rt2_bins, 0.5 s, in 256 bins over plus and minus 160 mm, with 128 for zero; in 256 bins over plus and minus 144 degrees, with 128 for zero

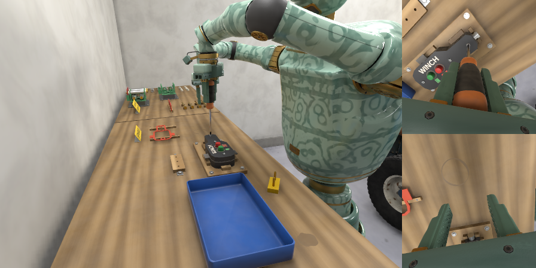R 400 -314 148, 0 0 -100, -100 -2 0, 50. L 425 -130 198, 1 1 -100, -79 -61 -1, 29. Base. Camera 611 670 375, -17 -92 -35, -98 20 -5

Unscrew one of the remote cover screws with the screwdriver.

0 128 128 128 128 128 128 140 129 127 129 127 128 183 255 128 128 128
